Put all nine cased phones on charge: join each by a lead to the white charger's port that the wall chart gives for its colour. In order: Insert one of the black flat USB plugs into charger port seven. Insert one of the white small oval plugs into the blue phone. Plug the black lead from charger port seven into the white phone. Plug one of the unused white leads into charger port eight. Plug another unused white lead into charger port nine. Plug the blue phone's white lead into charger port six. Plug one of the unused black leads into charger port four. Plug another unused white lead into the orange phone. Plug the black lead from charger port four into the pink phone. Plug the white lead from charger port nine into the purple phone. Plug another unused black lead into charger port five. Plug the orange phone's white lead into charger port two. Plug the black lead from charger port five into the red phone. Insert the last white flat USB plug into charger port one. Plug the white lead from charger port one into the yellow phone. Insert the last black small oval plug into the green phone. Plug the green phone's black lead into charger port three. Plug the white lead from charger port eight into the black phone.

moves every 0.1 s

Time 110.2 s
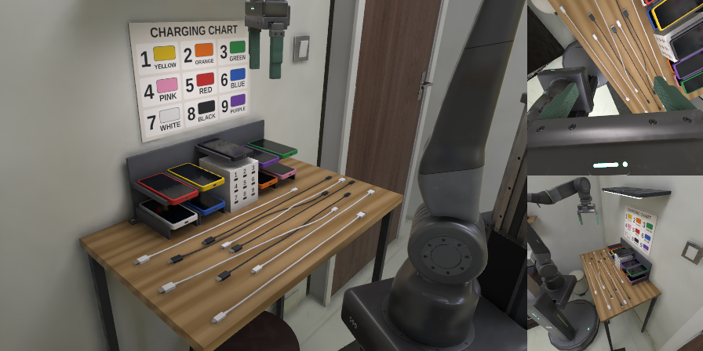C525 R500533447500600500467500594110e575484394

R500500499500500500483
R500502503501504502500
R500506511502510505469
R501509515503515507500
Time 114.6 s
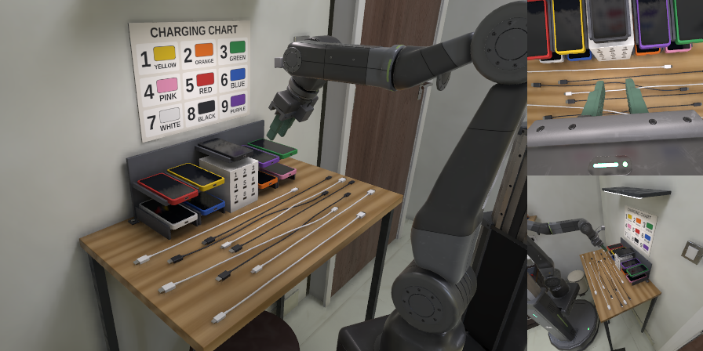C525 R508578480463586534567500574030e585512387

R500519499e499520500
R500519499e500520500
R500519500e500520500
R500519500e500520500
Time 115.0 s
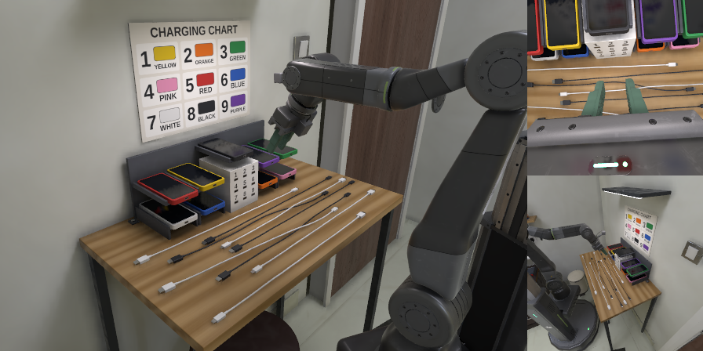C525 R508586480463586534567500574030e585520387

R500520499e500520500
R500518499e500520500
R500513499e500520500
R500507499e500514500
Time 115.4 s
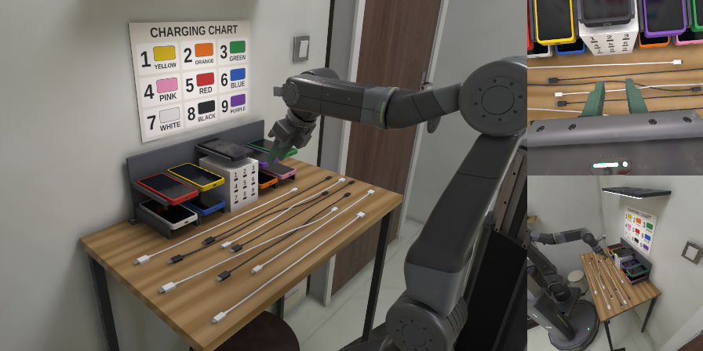C525 R508593480463587534567500574030e585529387

hold
hold
hold
hold
hold
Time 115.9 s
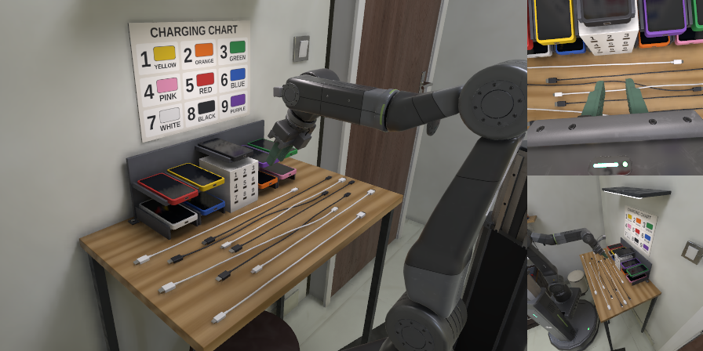C525 R507593480463586534567500574030e585530387

R493503494500492500500
R485506488500484500500
R482507487500482500500
R482507486500482500500
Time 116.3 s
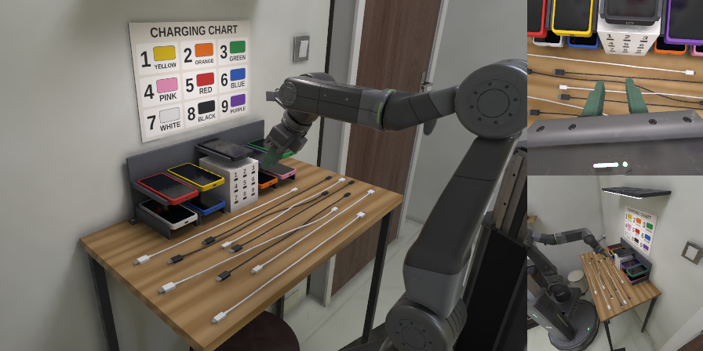C525 R502595476457587526553500585030e584530388

R483507486500482500500
R483507486500481500500
R483508487499481500500
R483508487499482500500
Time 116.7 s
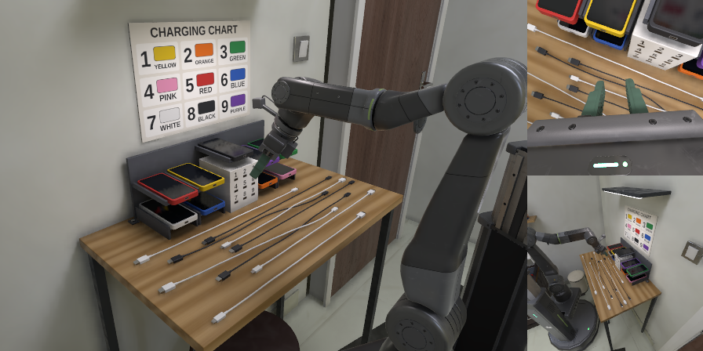C525 R495599471452587513527500596030e580530391

R483508487500482500500
R483508486500482501497
R484509486500482501500
R485510487500482500500
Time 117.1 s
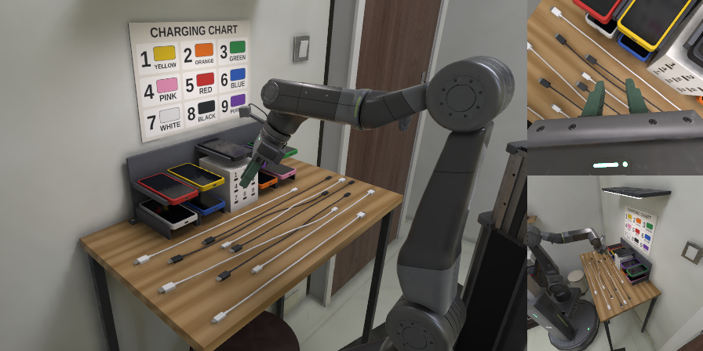C525 R487603465450586500500500600027e575530395

R485509488500482500500
R485510488500482500500
R485511487500482500500
R485512488500482500500
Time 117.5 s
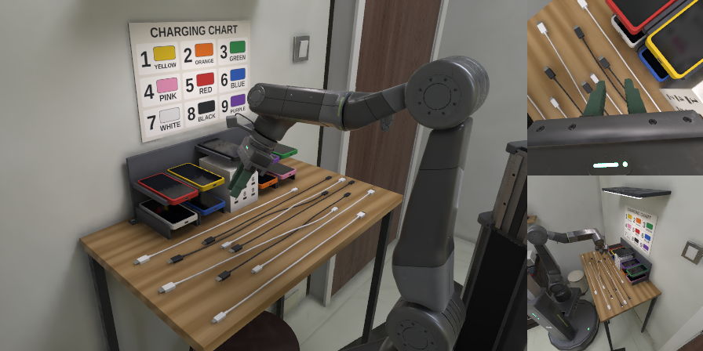C525 R481607460452587486472500596027e569531401

R486513488500481500500
R487513489500481500500
R488513489499482500500
R489515489499482500500
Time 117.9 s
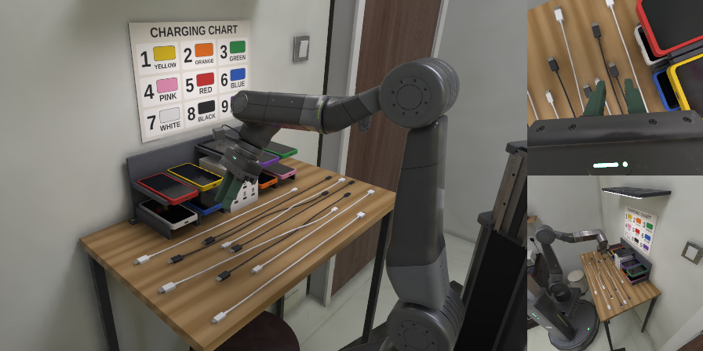C525 R475613455458587473446501584027e561533406

R489515489500482500500
R490516490500483500500
R491518490500487501500
R492520491500491501500
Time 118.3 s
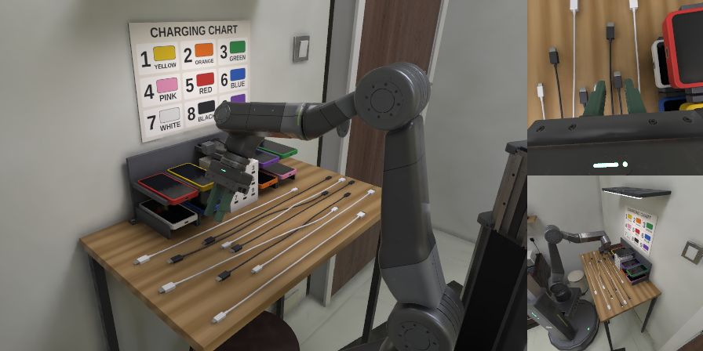C525 R470621451466586463427500569027e552535411

R496513493
R499504497500499500500
hold
hold
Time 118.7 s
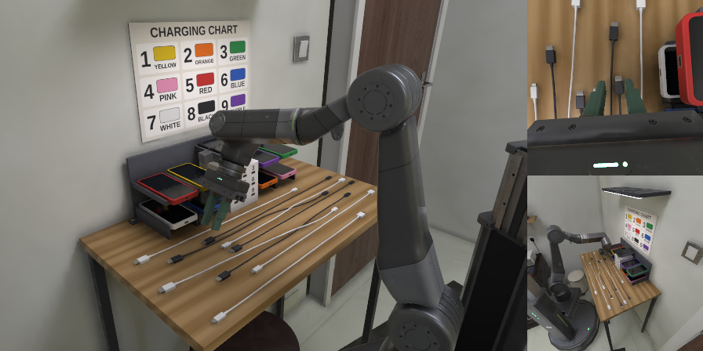C525 R469624449467586462425500566027e550536412

hold
hold
R501499500
hold
hold
R501499499
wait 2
R499507501500504500500
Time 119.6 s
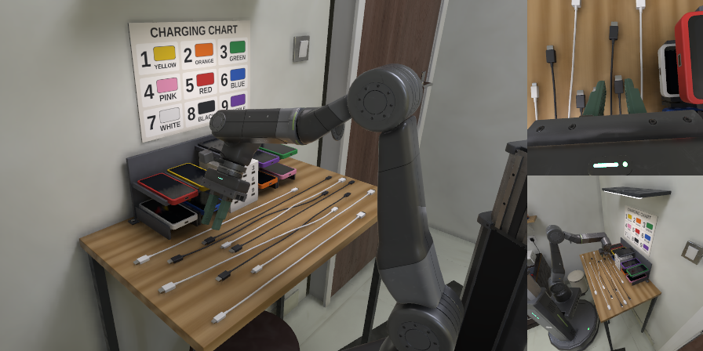C525 R469624450467586462425500566027e551536412

R498514503500509500500
R498515502500511500500
R499513501501510500500
R500511500501506500500
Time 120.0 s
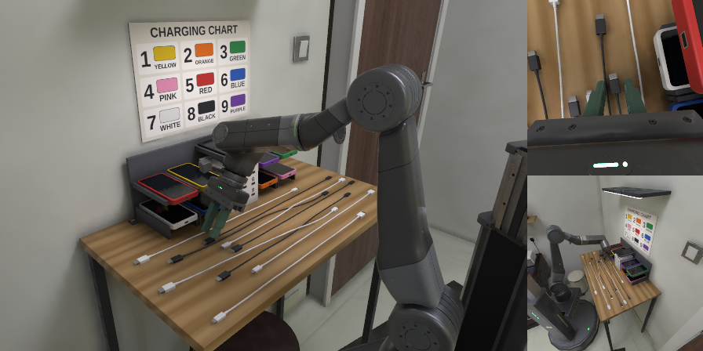C525 R468631451462587468436500577027e550536412

R500510500
R500508500
R501506499
R501503499
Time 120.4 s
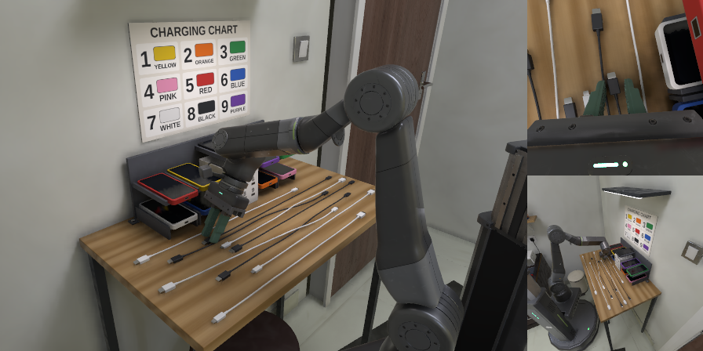C525 R468634451461586468436500577026e549537413

hold
R501502499500500500474
hold
hold
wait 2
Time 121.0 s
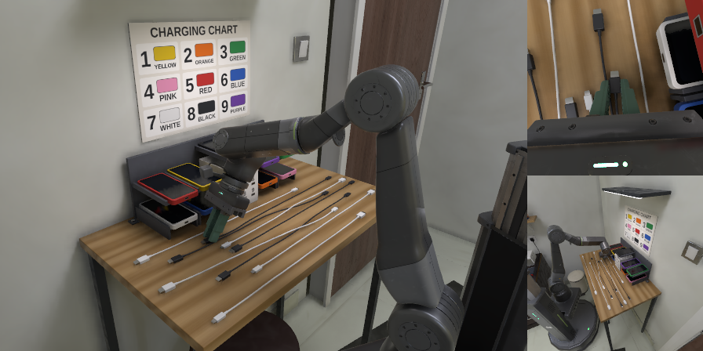C525 R468634450461586467436501577015e549537413

hold
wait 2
R501492500501506500500
R503482500501513500500
R505480499500517500500
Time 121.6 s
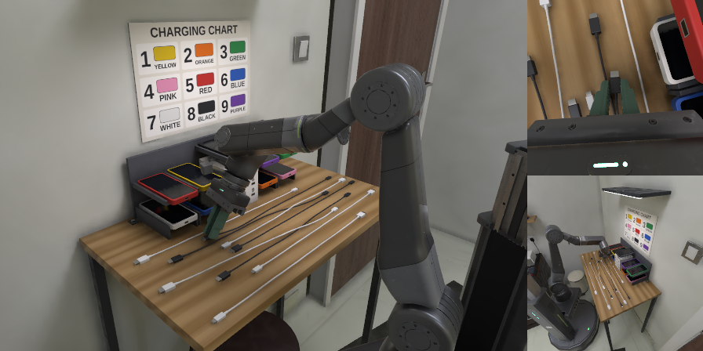C525 R469630451459587472444500583015e553535410

R506484499500518500500
R506486499500518500500
R507487499500519500500
R508488500500519500500
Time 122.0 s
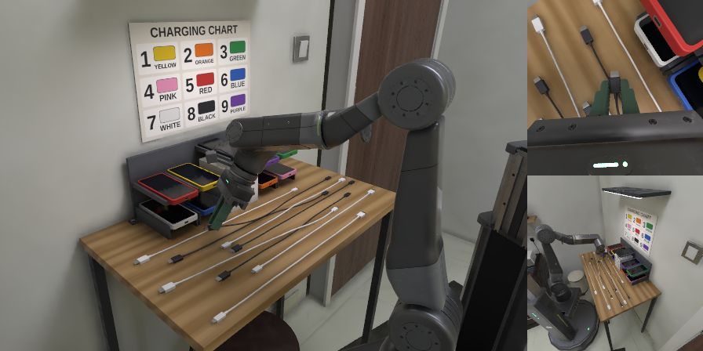C525 R471625451453586482465500594015e561532403

R510489500500519500500
R511490500500519500500
R511491499501519500500
R512492500501519499500
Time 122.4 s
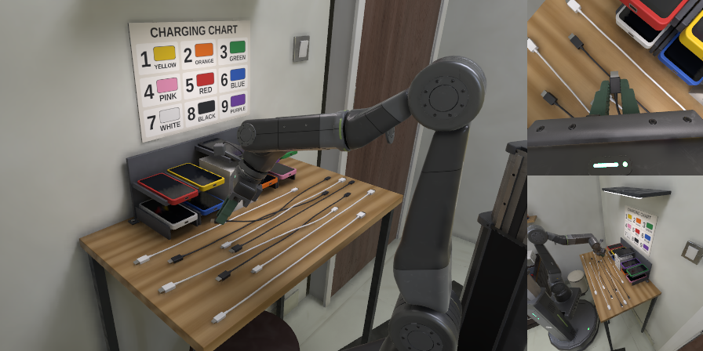C525 R475620451450586497494501600015e570531397

R513492500500519500500
R513493501500519500500
R513494501500519500500
R513494502500519500500
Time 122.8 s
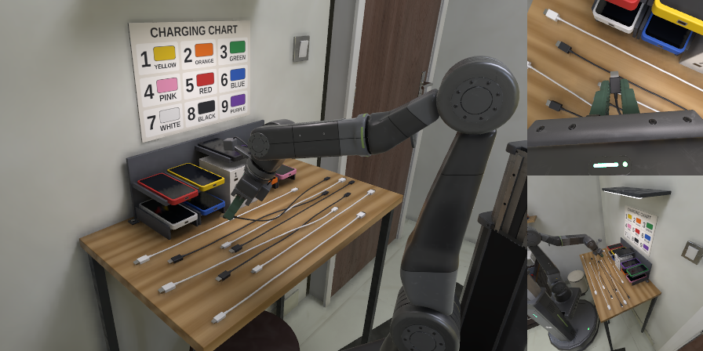C525 R480617451451587511523500597015e578530393

R514494503500519500500
R514495504500519500500
R513496505500519500500
R513496506500519500500
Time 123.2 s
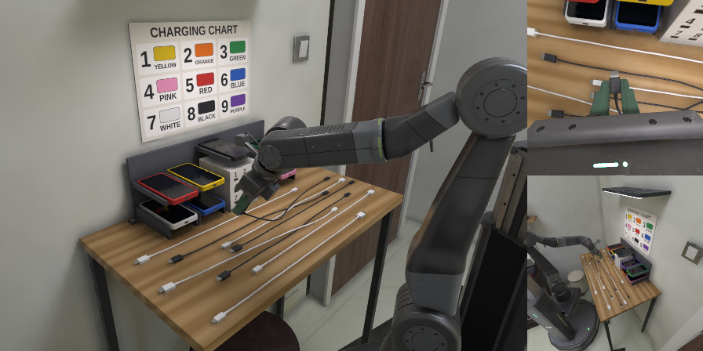C525 R487615454457587526553500585015e583530390

R515497508500518500500
R524497518500512499500
R531498530
R525504539500501500500
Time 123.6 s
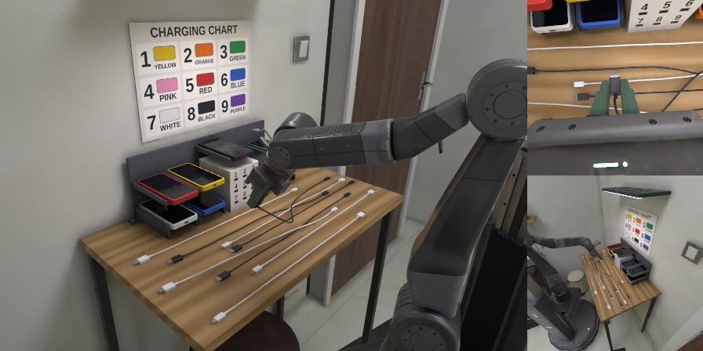C525 R497613462463587533567500574015e586530388

R511513543
R491523539
R476529533
R472527526
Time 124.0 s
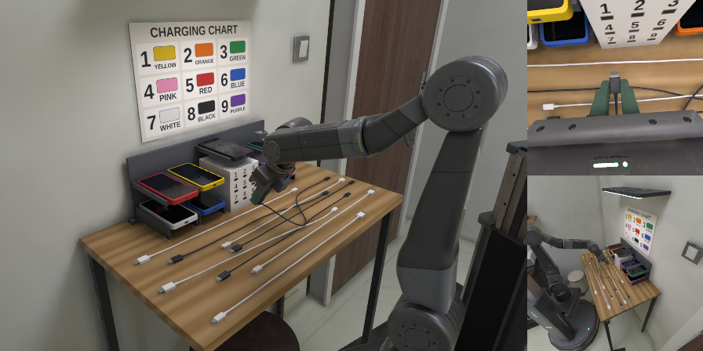C525 R495622478463587533567500574015e572531398

R476520520
R486510510
R496503502
hold
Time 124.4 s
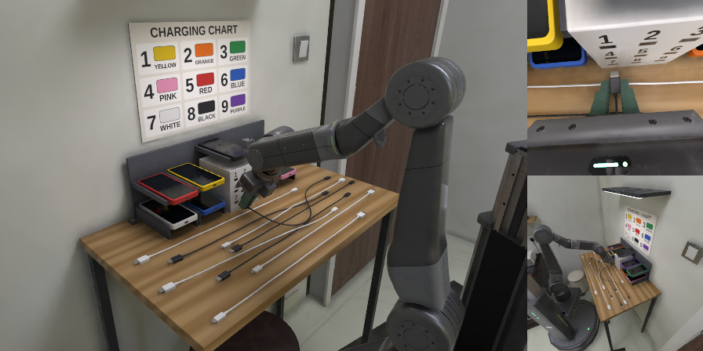C525 R488628484463587533567500574015e564532404

hold
R496500502
R492500505
R492500505
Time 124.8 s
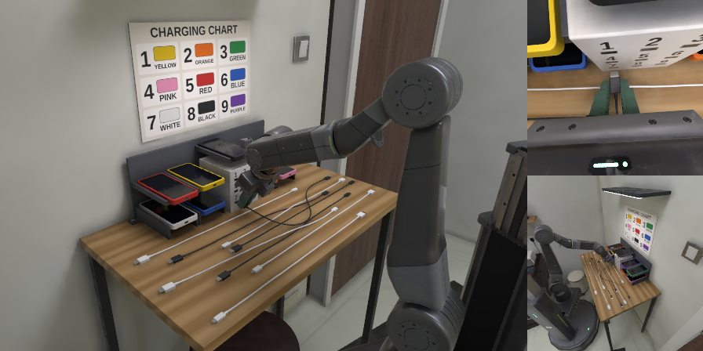C525 R487628485463587533567500574015e562532405

R494500504
R494500505
R492500506
R490500508
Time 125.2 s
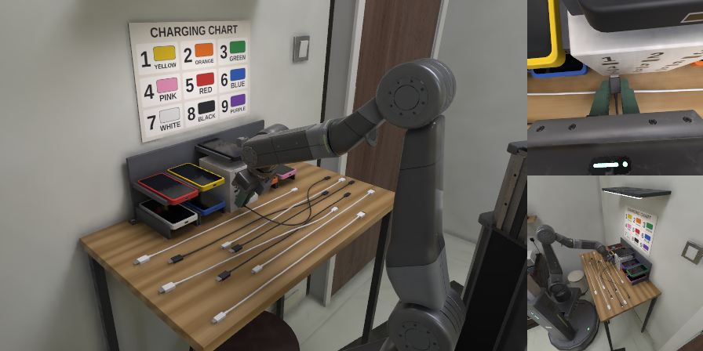C525 R486628486465588532567500574015e560533407

R488500510502500502500
R491500507
R493500506
R496500502
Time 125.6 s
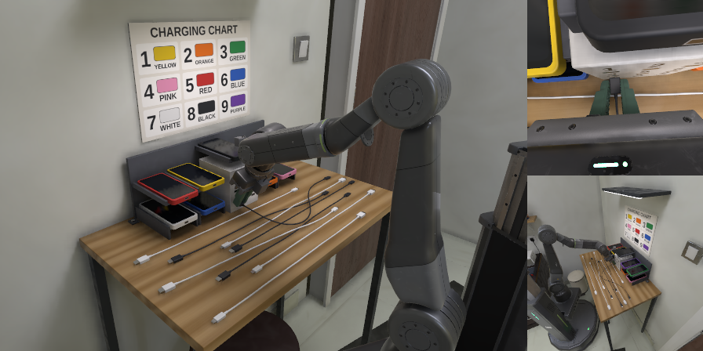C525 R484628487465588532567500574015e559533408

R500499499
R501499498
R501499498
hold
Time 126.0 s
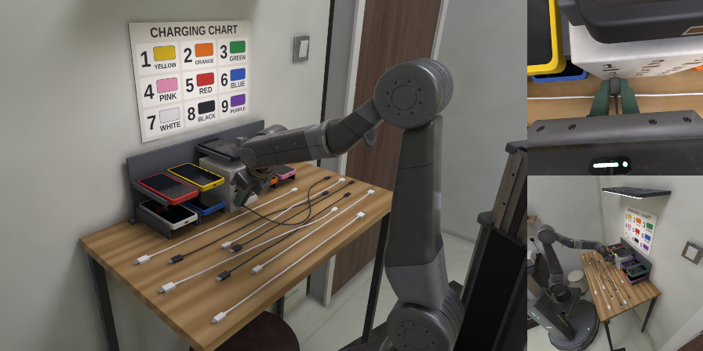C525 R485628487463587533567500574015e560533407

hold
R501499499500500500510
R501499498500500500508
hold
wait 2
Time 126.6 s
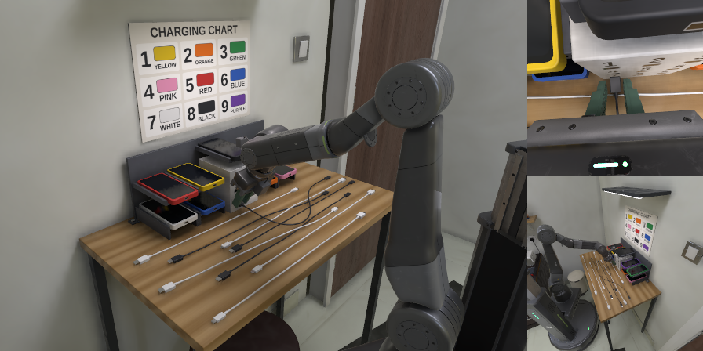C525 R485628487463587534567500574023e560533406

hold
R502493496500497500500
R506482490500493500500
R508478486500489500500
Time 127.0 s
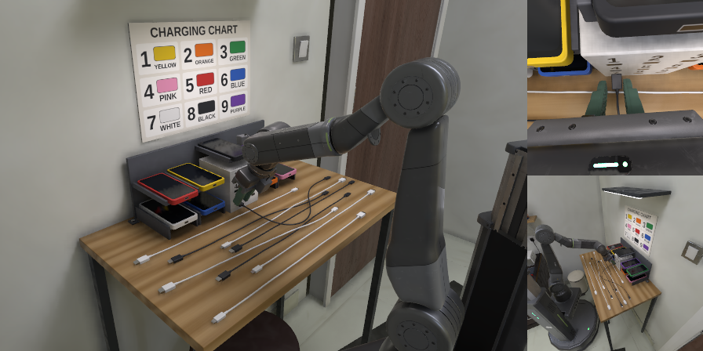C525 R486624485462587532564500577023e563532404

R505482486500484500500
R502487486500482500500
R500489485500481500500
R499491484500481500500
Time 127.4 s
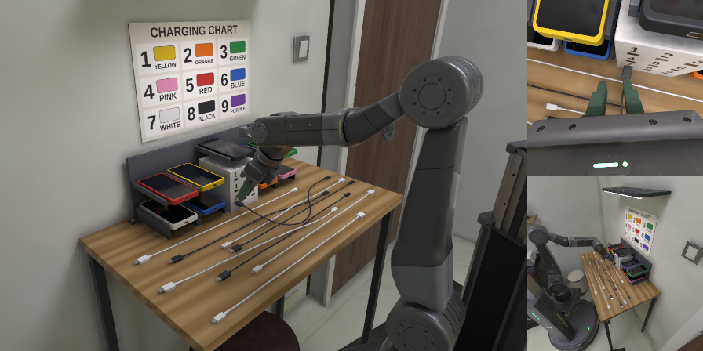C525 R487619480456587523545500589023e569531401

R497493484499481500500
R496496483499481500500
R496497482500481500500
R496497482500481500500
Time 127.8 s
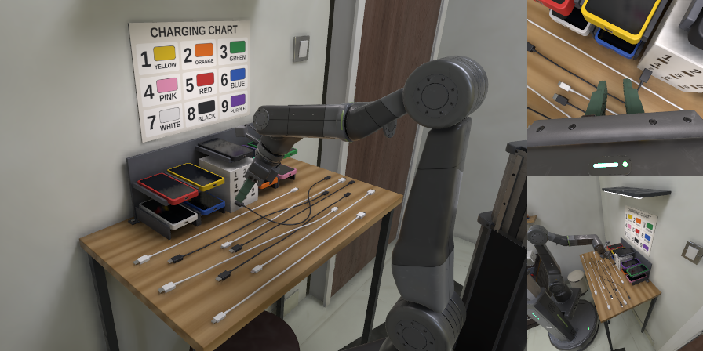C525 R486616472451587507514500599023e570531400

R496498482500482500500
R496499482500482500500
R496499482499481501500
R496499482499481501500
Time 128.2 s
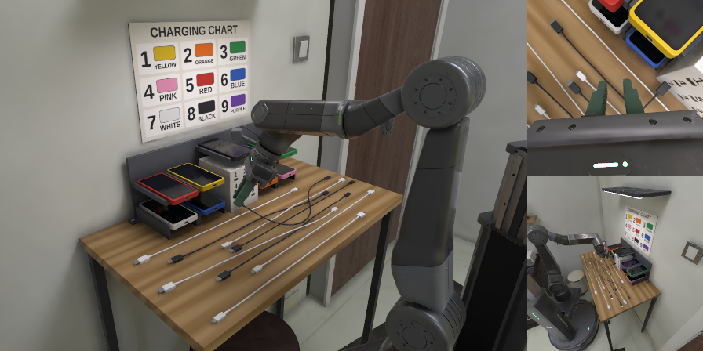C525 R484615464451587493486500599023e569531401

R496499482500481500500
R497500481500481500500
R497501481500481500500
R497502482500482500500
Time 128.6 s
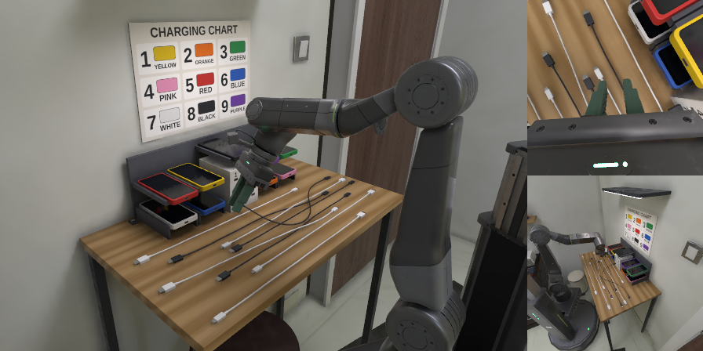C525 R482616456455587479458500591023e566531403

R497503483500482500500
R497505484500481500500
R497508485500481500500
R496513486500484500500
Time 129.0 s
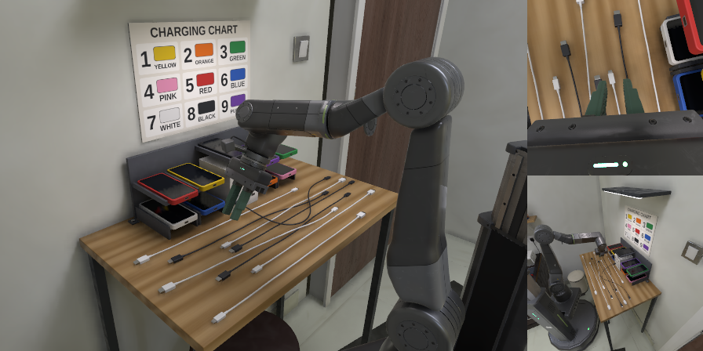C525 R481618450462587467434500575023e562532405

R495516488500488500500
R496514491499493500500
R498507495
hold
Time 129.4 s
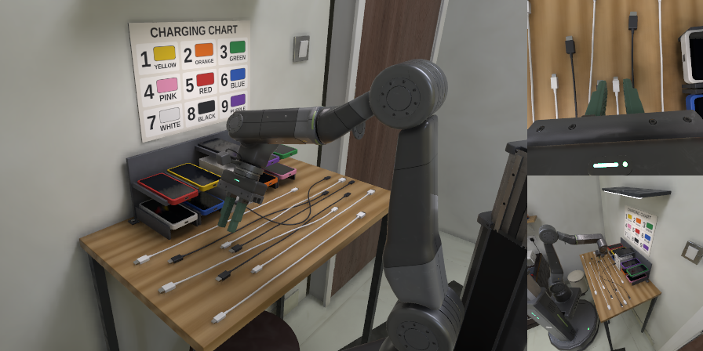C525 R479624446466586462426500567023e558533407

hold
hold
R501516500501500500496
R500530500
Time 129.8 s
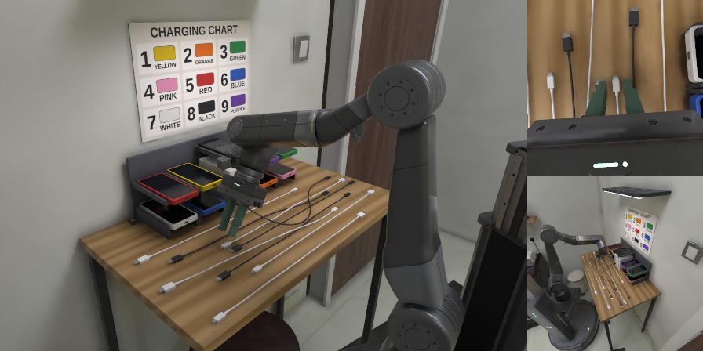C525 R479628446467587463426500567023e557534408

R500526500500501500500
R501514500
R501506499
hold
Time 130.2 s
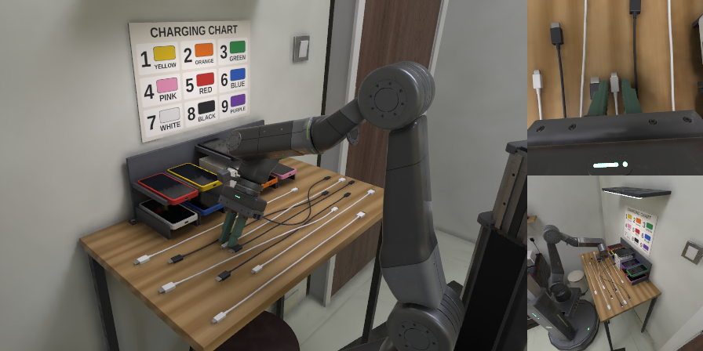C525 R479634446466586463426500568019e554535410

hold
R500500499500500500481
hold
hold
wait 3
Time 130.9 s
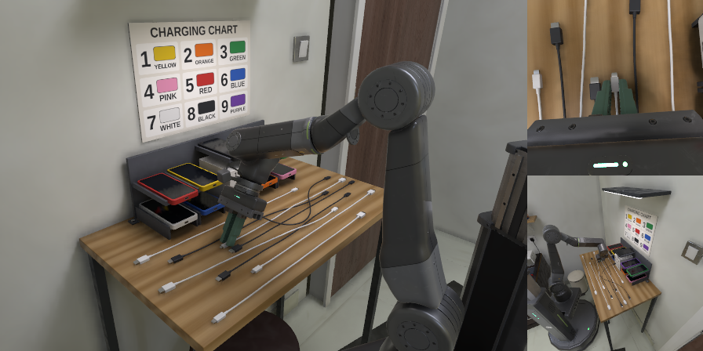C525 R479634446466586463426500568011e554535410

R501491499500506500500
R501482499500512500500
R501481500500515500500
R500486501500517500500
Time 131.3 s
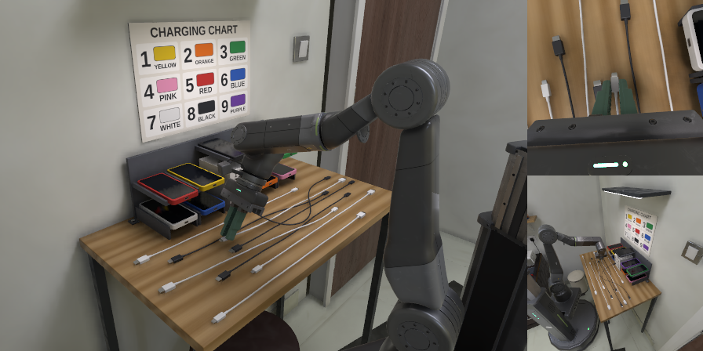C525 R479629446462586467435500576011e560533406

R500488502500518500500
R501488502500518500500
R500489503500518500500
R500489503501518500500
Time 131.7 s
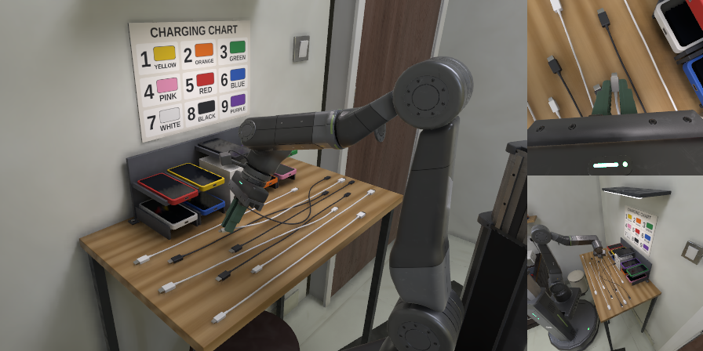C525 R479624448454586480461501592011e566531401

R500489504501518500500
R501489505500518500500
R501491506500518500500
R500491506500518500500
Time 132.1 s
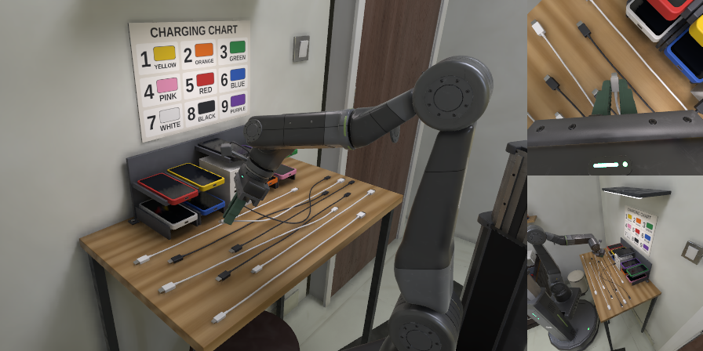C525 R479620450450587493487500599011e572531397

R500491507500518500500
R500491509500518500500
R501492509501518500500
R502494510501518500500
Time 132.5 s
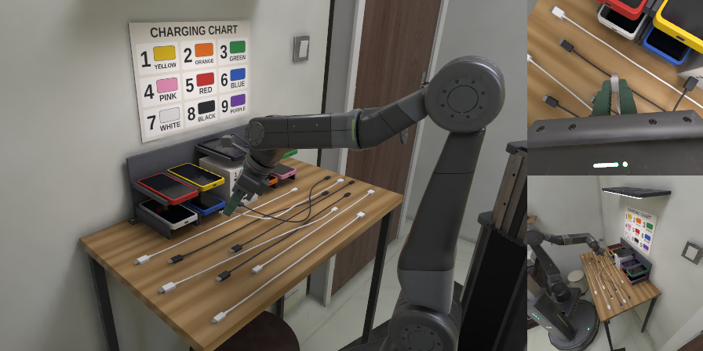C525 R479616454451587507515500599011e575530395

R502496510500518500500
R502498511500519500500
R503501511500519500500
R504503510500518500500
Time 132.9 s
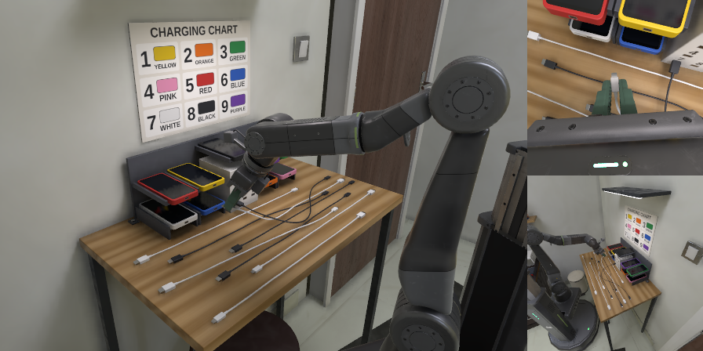C525 R480615458454587519539500592011e575530394

R504505509500518500500
R502508509501518500500
R497514512501515500500
R491519516500511500500
